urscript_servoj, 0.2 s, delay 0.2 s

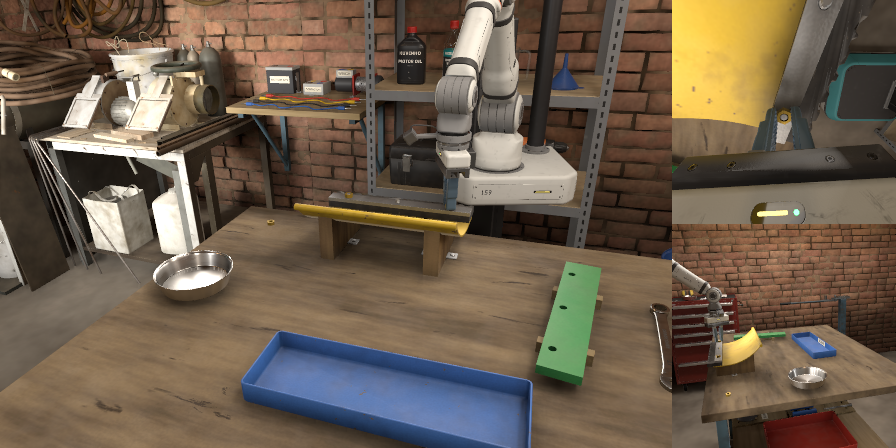R joints 22 26 101 0 53 -117, 549 -196 98, 0 0 -100, -100 -10 0, 16. Torso joints 421. Base. Camera 1567 -335 529, -90 -9 -43, -8 100 -4
servoj([0.3797, 0.4524, 1.7673, -0.0065, 0.9223, -2.0433])
rq_move(218)
set_torso([0.421])
set_base([0.000, 0.000, 0.0000])

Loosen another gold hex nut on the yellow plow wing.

servoj([0.3797, 0.4567, 1.7607, -0.0002, 0.9321, -2.5661])
rq_move(182)
